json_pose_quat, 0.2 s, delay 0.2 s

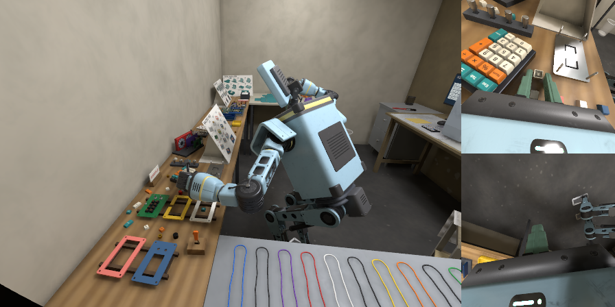R 461 -412 192, -1 0 -100, -98 22 1, 0. L 372 518 15, 57 -64 -52, -75 -67 1, 24. Base. Camera -435 1009 645, 66 -60 -46, -68 -74 -1
{"right": {"position": [0.461, -0.412, 0.192], "rotation": [0.005, 0.625, -0.781, -0.001], "gripper": 0.000}, "left": {"position": [0.372, 0.518, 0.015], "rotation": [0.203, 0.797, -0.354, 0.445], "gripper": 0.024}, "base": [0.000, 0.000, 0.000]}

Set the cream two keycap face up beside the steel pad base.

{"right": {"position": [0.461, -0.413, 0.192]}, "left": {"position": [0.372, 0.518, 0.018], "gripper": 0.000}}
